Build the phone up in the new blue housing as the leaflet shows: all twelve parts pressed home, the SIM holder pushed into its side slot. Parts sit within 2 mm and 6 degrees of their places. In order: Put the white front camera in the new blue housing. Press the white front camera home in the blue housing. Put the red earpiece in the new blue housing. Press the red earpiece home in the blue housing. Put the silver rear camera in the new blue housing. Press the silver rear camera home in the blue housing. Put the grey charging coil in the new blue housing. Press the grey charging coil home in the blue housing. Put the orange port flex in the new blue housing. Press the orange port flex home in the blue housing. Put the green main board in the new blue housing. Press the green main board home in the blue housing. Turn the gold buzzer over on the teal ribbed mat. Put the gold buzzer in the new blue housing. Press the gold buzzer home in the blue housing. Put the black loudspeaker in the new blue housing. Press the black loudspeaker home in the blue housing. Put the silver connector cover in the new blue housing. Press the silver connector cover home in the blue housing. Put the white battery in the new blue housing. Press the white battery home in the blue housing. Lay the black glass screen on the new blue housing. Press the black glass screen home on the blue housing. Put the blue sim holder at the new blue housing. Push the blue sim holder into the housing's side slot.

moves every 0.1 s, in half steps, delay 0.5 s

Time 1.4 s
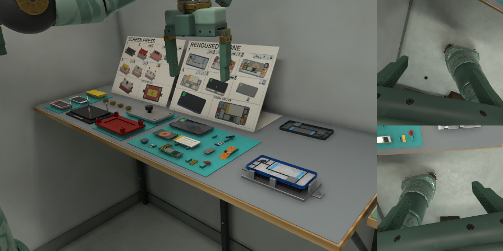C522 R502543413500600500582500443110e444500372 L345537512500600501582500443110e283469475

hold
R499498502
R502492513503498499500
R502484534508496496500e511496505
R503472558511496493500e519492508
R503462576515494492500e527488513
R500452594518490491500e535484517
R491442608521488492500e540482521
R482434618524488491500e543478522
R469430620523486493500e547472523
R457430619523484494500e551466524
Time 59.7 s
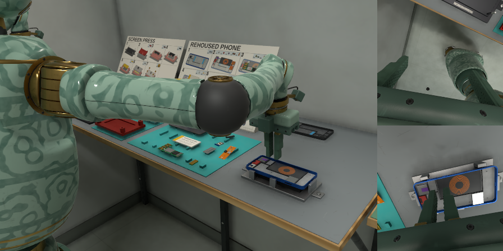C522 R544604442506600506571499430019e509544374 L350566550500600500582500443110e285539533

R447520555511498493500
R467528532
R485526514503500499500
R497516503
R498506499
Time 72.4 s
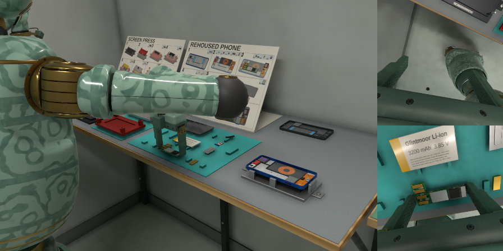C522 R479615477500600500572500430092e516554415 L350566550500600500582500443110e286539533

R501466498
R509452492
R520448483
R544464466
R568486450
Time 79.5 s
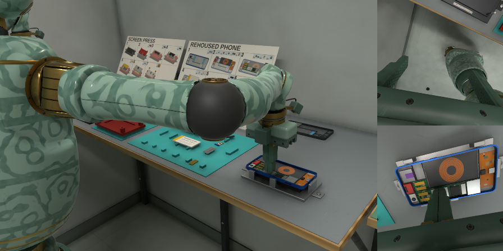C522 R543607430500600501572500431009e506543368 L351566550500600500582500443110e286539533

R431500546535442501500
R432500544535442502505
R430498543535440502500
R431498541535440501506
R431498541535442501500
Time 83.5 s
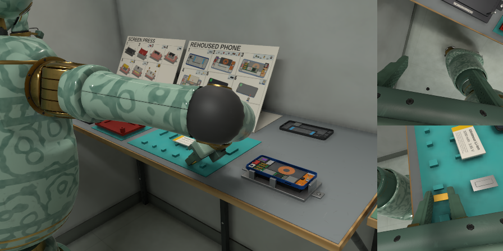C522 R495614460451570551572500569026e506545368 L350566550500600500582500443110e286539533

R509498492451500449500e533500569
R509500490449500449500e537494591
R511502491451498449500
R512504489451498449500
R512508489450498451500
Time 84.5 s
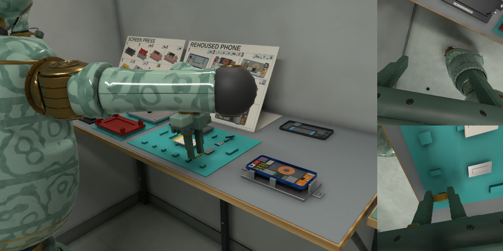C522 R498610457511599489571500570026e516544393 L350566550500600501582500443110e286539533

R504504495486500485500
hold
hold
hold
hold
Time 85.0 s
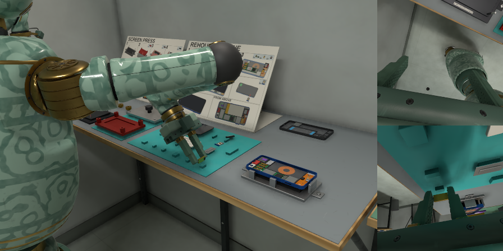C522 R501613454547575453570500571026e515539426 L350566550500600500582500443110e286539533

R498504499
R498508499
R500508500
R500502500500500500510
R501500498500500500507
hold
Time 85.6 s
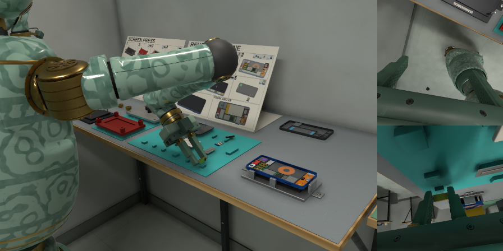C522 R501613454550571451570500571026e513538432 L350566550500600500582500443110e286539533

hold
R500498500502500501500
R500494500508500509500
R498490499516500517500
R499490497528500530500
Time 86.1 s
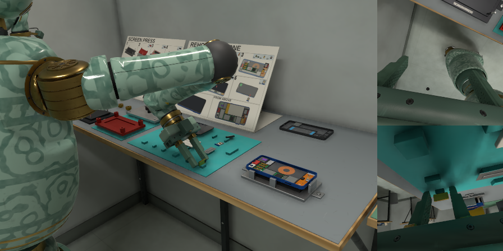C522 R501614454550571450570500571033e513539433 L350566550500600500582500443110e286539533

R499490497538500539500
R501490496543500545500
R503490499545500545500
R503492499545500545500
R501492498545500545500
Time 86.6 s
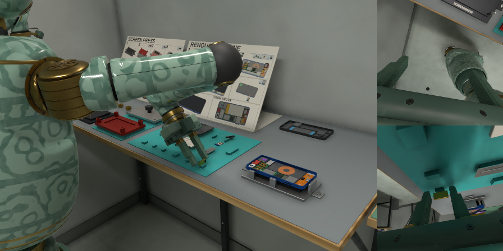C522 R501613454544579456570501571033e515539427 L350566550500600500582500443110e286539533

R501494498545500545500
R500496500544500547500
R500498500544500547500
R500498500545500545503
R501500498545500545500
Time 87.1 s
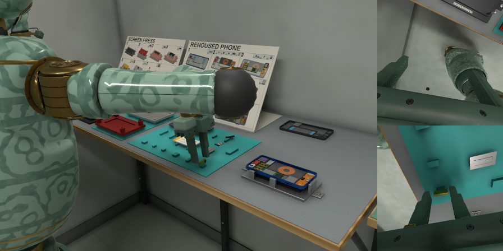C522 R501611454503600496570501571033e514545386 L350566550500600500582500443110e286539533

R503502499543502545500
R503502499535502536500
R502500501524502524500
R500500500513500512500
hold
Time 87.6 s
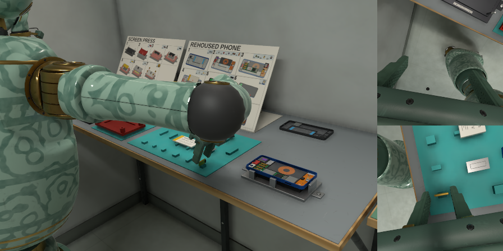C522 R501610454467589531569501572036e507544369 L350566550500600500582500443110e286539533

hold
hold
R497506501500504500497
R497510503498508499500
R497514501
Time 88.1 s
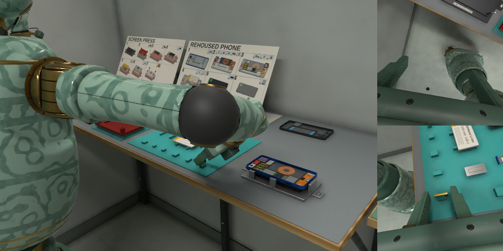C522 R502611453449570550570500572036e504544364 L350566550500600500582500443110e286539533

R498512499500502500500
R500508500
hold
hold
R500498500500500500497
hold
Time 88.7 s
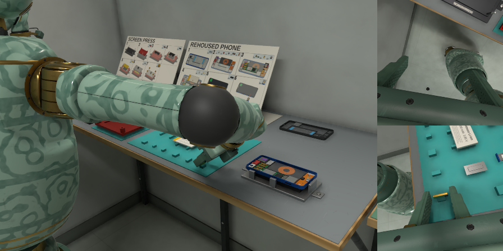C522 R501613454451571551572501569033e504544364 L350566550500600500582500443110e286539533

hold
R498500499500500500497
hold
hold
R500498500500500500496
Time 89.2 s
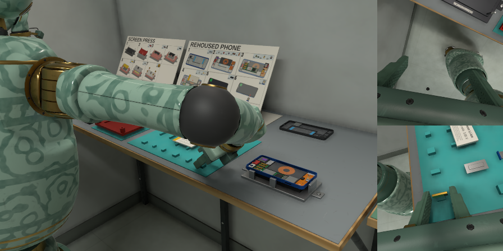C522 R501614454451571551572501569030e504544365 L350566550500600500582500443110e286539533

hold
hold
hold
R499496497490500491500
R499494497481500481500
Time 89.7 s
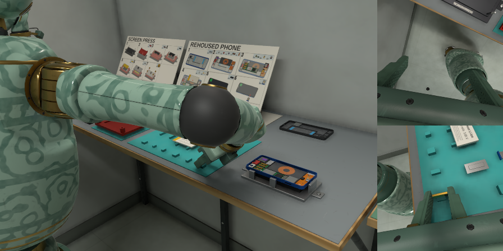C522 R501614454451571551572501569026e504544365 L350566550500600500582500443110e286539533

R499496497468498469500
R500498500458498460500
R503498499452498454500
R503498499452498452500
R503500499452498452500e538504581
R503502497452500452500
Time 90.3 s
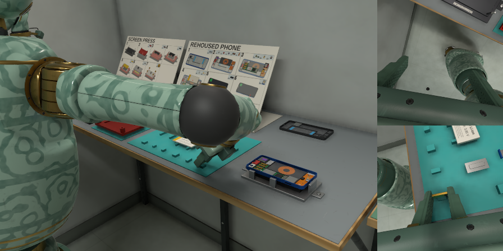C522 R501613454457579544572501569026e504544364 L350566550500600500582500443110e286539533

R503500497452498452500
R501500498452498454500
R501502498452498452500
R501502498452498452500
R501502496454498454500
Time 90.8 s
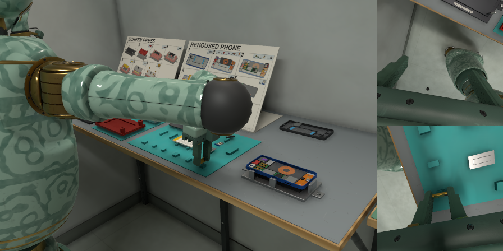C522 R501613453494600504571501570026e511545377 L350566550500600501582500443110e286539533

R503500497459498458500
R503502497472498470500
R501504498484498485500
hold
R498500499498500499510
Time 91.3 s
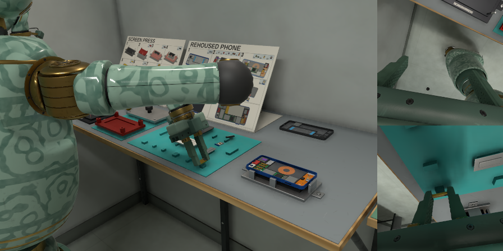C522 R502614453538584461571501571026e517543416 L350566550500600501582500443110e286539533

R498500499500500500507
hold
hold
R501498498
R501492498506500506500
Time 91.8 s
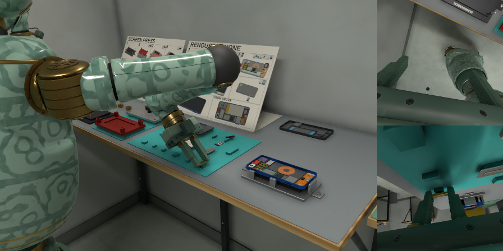C522 R502614453550571450570501572026e514541430 L350566550500600500582500443110e286539533

R498488499514502515500
R498486499525502527500
R498486499533500535500
R500486500539500542500
R500488500539500542503
R500490500540500540500
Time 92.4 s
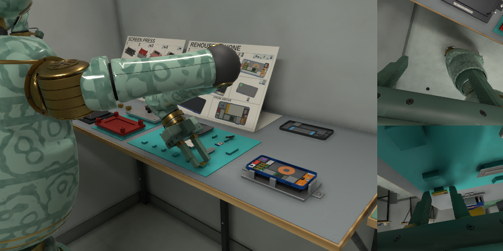C522 R502614453549572451570501572033e514541428 L350566550500600500582500443110e286539533

R498494499538500539500
R500496500530500530500
R502498501521500519500
R500498500512500510500
hold
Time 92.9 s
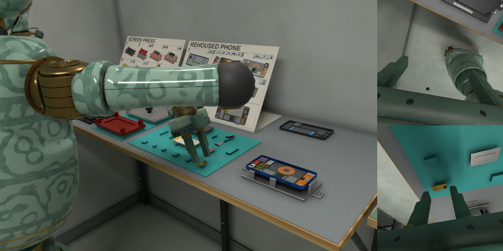C522 R502610453522594476570501571036e517545400 L350566550500600500582500443110e285539533

hold
hold
hold
hold
R499500497
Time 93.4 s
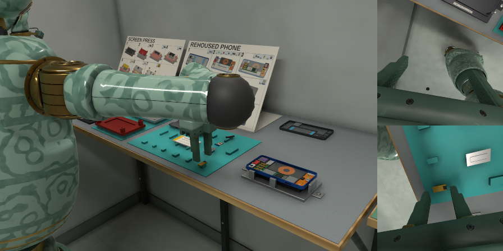C522 R502609453500600500570500571036e513545382 L350566550500600500582500443110e286539533

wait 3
R500512500499504502500
R499522502499506502500
R497524501
R497518501
hold
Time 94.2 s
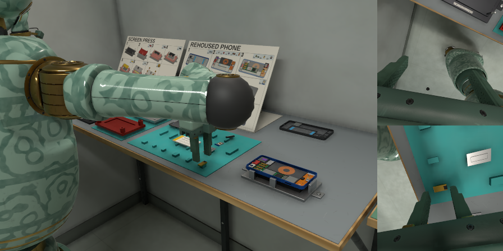C522 R502609453500600500570500571036e513545382 L350566550500600500582500443110e286539533

hold
R501500498
R501500498500500500494
hold
hold
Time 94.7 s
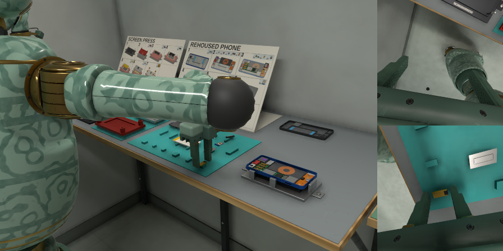C522 R502614453499600499572501570036e513546383 L350566550500600500582500443110e286539533

hold
R500498500500500500497
hold
R500500500500500500496
hold
hold
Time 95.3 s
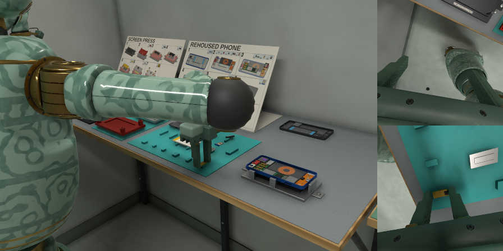C522 R502614453499600499572501570030e513547383 L350566550500600500582500443110e286539533

hold
R498480499
R501462498
R514452490
R532454477
R561470458
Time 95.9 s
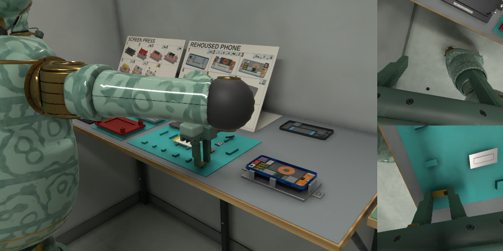C522 R502614453499600499572501570026e513546383 L350566550500600500582500443110e286539533

R584488445
R595498435
R598500434
R598500434
R597500436499498497500
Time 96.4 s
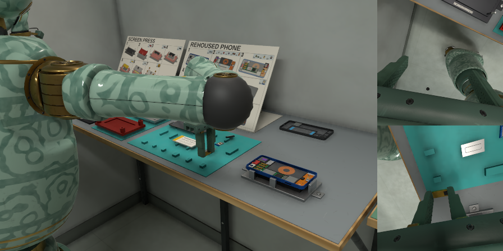C522 R506605450499600500572501570026e512544379 L350566550500600500582500443110e286539533

R599500437
R597500436
R592500439
R582502446
R560508462
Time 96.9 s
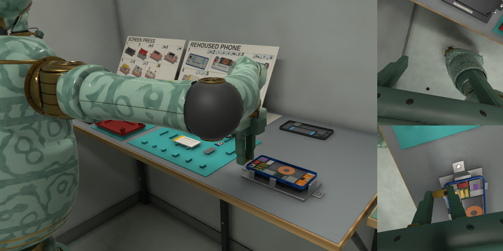C522 R531604433498600500572502570026e506543367 L350566550500600500582500443110e285539533

R534512479
R516510490
hold
hold
hold
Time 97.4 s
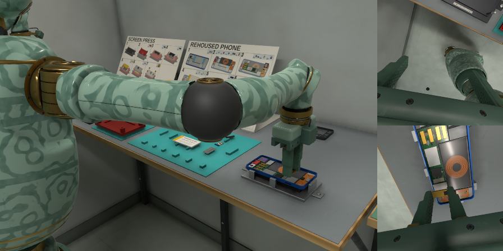C522 R554605417498600499571501570026e505542366 L350566550500600500582500443110e286539533

hold
R499504502500498500500
R499508502
R499510502
R500508500
R500504500
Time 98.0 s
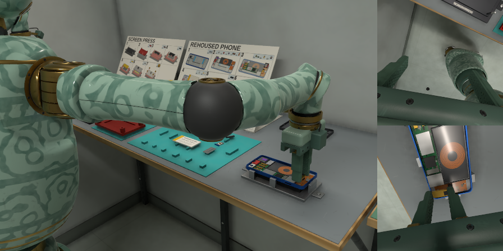C522 R557606416499600499571501570026e505543367 L350566550500600500582500443110e286539533

R500502500500500500505
hold
hold
R498496499
R498492499
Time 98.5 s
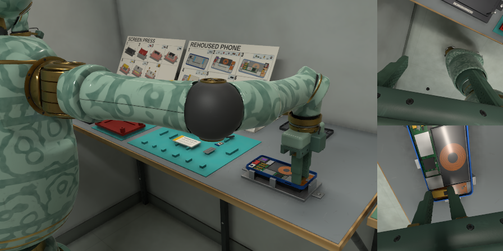C522 R557608416499600499571501571026e506543367 L350566550500600500582500443110e286539533

R500494500502500501500
R501496498503498499500
R501498498
hold
R500500500
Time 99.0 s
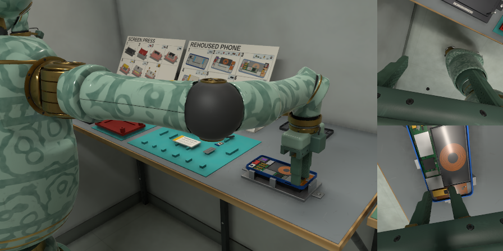C522 R557608416499600499571501571031e506543367 L350566550500600500582500443110e286539533

R500500500500500500469
hold
hold
hold
hold
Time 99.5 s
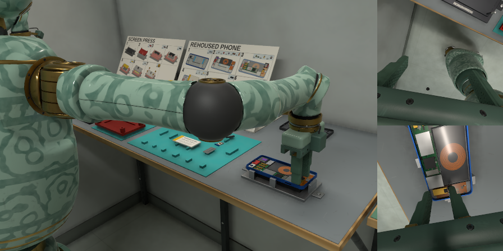C522 R558608416500600500570500572031e505543367 L350566550500600500582500443110e286539533

hold
R500502500
R498506499
R498510499
R501510498
R501512498
R501514498
R500514500
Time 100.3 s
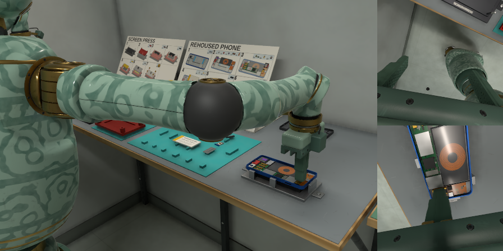C522 R558608416500600500570500572000e506543367 L350566550500600500582500443110e286539533

R500514500
hold
hold
R500498500
R497482503499500502510
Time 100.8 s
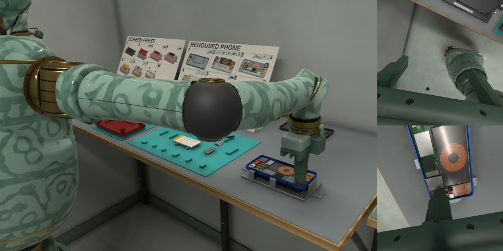C522 R557609416500600500570500571000e506543367 L350566550500600500582500443110e286539533

R490470524498504499506
R479470548495508496500
R471482573491512495506
R466494588491516495510
R462500597489518495500
R462498597489516495504
R462498597489516495500
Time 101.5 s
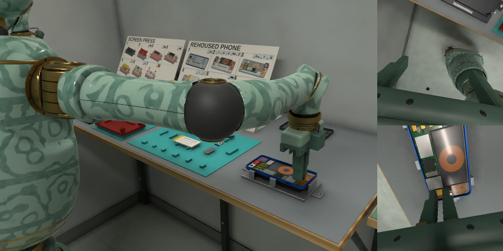C522 R557606418500600500571500571003e506543367 L351566550500600501582500443110e286539533

R462500595491516495504e522502584
R462500595491516495500
R460498594490516493505
R460498596490516493500
R460498596491518495504
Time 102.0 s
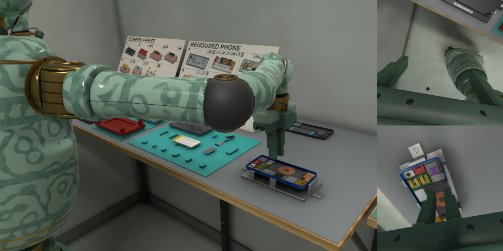C522 R548604441504599490580502560016e513545382 L350566550500600501582500443110e286539533

R460498596491518495500
R460498594490516493505
R462498595490516493500
R464502589490516493500
R469516574493512496500
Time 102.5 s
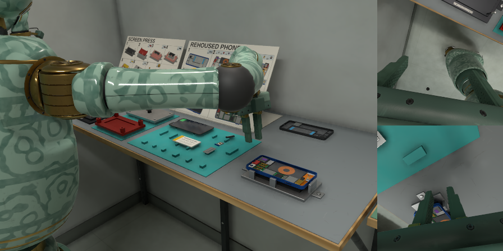C522 R538604466508598480588503548025e517546407 L350566550500600501582500443110e286539533

R476530556497508497500
R487534527499504497500
R495530509
R499518502
hold
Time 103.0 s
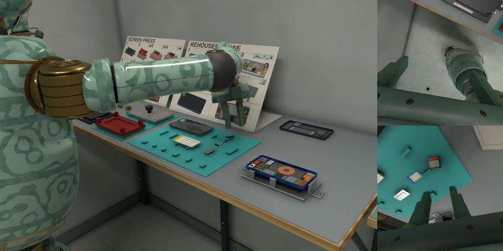C522 R529604491509595469594502533034e511544437 L350566550500600501582500443110e286539533

hold
hold
hold
hold
R502508494498504499500
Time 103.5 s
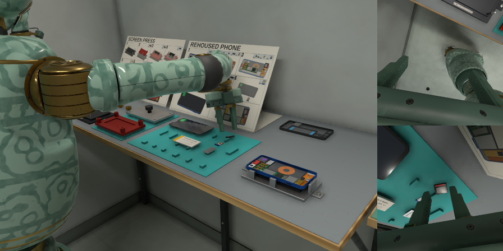C522 R525611499509594467596501529034e506548447 L350566550500600500582500443110e286539533

R505518491497506497500
R505522491
R502518492
hold
R501502496
hold
